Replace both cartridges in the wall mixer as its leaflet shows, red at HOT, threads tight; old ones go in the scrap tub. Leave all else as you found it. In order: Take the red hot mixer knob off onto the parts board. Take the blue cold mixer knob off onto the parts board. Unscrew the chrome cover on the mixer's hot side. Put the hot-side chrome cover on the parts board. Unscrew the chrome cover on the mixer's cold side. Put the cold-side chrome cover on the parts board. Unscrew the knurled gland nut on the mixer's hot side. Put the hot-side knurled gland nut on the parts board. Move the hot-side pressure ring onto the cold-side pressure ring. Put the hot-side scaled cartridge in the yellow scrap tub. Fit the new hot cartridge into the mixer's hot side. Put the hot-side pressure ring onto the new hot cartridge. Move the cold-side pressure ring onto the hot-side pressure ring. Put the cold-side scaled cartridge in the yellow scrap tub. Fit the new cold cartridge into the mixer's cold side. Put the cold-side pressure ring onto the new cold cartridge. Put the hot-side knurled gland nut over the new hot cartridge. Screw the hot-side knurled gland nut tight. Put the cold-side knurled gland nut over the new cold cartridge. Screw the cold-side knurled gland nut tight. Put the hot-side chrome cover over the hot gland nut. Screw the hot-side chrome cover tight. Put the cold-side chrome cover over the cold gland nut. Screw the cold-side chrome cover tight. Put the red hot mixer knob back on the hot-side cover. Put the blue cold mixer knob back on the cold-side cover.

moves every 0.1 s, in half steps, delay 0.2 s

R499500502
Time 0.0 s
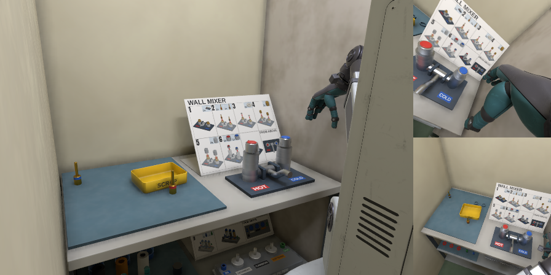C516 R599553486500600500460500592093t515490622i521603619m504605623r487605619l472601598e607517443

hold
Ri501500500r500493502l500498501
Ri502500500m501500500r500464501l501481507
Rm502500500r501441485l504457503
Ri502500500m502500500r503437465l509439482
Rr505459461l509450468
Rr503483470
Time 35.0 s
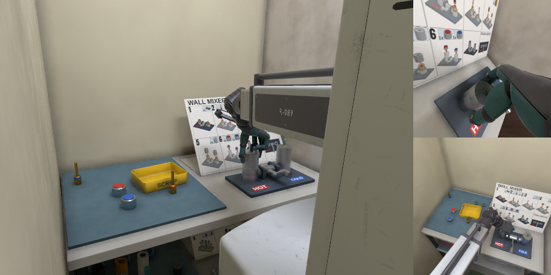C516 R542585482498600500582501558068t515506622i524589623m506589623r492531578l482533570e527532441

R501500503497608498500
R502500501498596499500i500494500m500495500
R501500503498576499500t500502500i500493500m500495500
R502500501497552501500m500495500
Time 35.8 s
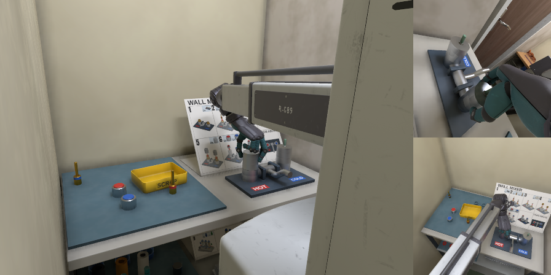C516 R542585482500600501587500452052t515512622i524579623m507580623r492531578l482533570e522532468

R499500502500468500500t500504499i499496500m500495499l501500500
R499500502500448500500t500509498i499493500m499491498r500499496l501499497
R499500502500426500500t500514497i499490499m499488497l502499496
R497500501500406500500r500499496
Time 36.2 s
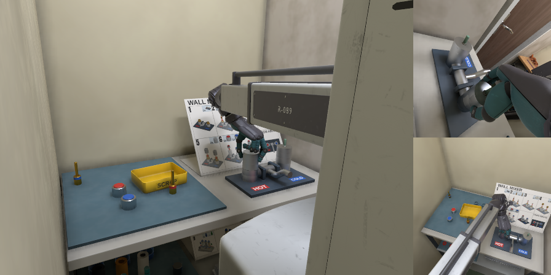C516 R542585482500600500595500467050t515515622i524580623m507580624r492531578l482532570e521532462

R497500501502392501500t500514498r500499496l502500496
R497498501502388501500r500499496l501499496
R496498500503388499500m501490498r500499496
R497498498503386499500r500499496l501499496
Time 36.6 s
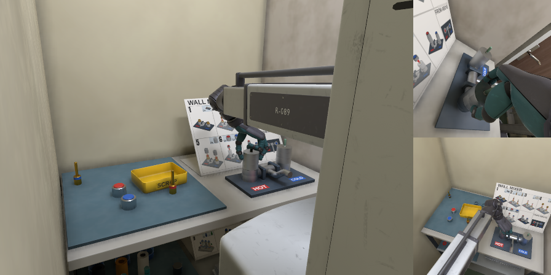C516 R542585482500600499597501526048t515515622i523578623m505579623r492530574l483531566e523532448

R497498498502388501500r500499496l501500496
R498498499502390501500
R499498497503392502500i499491500m500489498r500499496l500500498
R499498497503396502500r500500496l500500498
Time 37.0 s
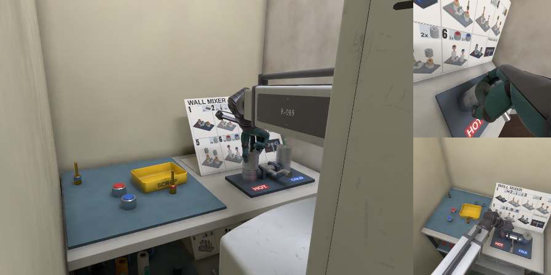C516 R541585482501600499539501592048t514516622i524579623m506579623r492529569l484530560e541532431

R501498498502398501500
R501498498501394503500
R501498498501390503500t502513497m500488497r500500497
R500498500499388502500
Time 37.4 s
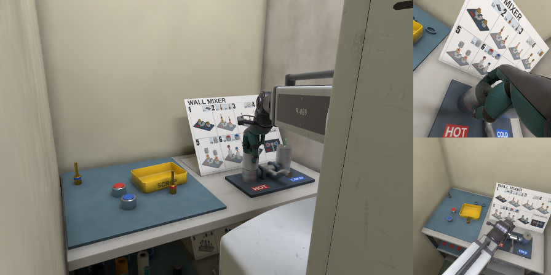C516 R541585482502600500465501594048t514516622i524579623m506580623r492528565l483531557e557532434

R502498501499388502500
R503498499498400503500
R503498499498418503500t501511498i500494499m501492498
R500498500499442502500t500504500i500498500m500497500r500500499
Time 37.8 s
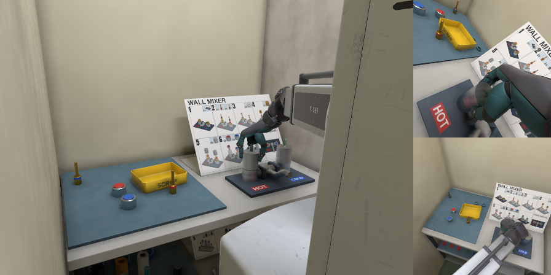C516 R542585481501600501408501540048t515515622i524578623m506579623r492528564l483531557e567532451

R500498500499462502500t499500500i500501500m500501500r500500501
Rt499499500r500500501
R502500501498500499500i500501500m500501500r499500500
R500500500498516499500t500499500i500501500m500501500r500500499
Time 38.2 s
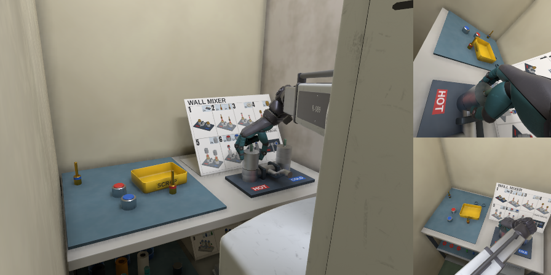C516 R542585481500600501400500503050t515514622i524579623m505580623r493528565l483530557e568532459

R499500502500528500500t500497500i500503500m500503500
R499500502500548500500t500493500i500508500m500507500r500500503l500500502
R499500502500568500500t501492500i500509500m500508500r499501506l500500505
R497500501500588500500t501495500l499501510
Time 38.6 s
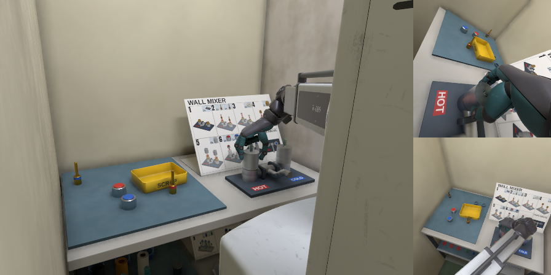C516 R542585481500600500401500517055t514512622i524581623m506582623r493528565l483530557e568532454

R497500501500604500500r499503507
R499500502500612500500m501501500r500502505l500501505
R499500502503612499500r500502504
R496498502503608499500r500501503l500501502
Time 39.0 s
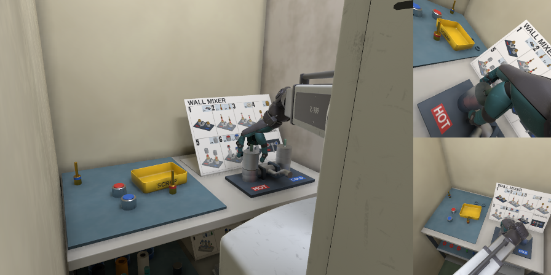C516 R542585481500600499433501574069t515505622i524589623m506589623r492530573l482531566e561532437

R495498504503604499500l500501502
R497498505501606498500r500500502l500501504
R500500504501608498500
R500500504502612497500
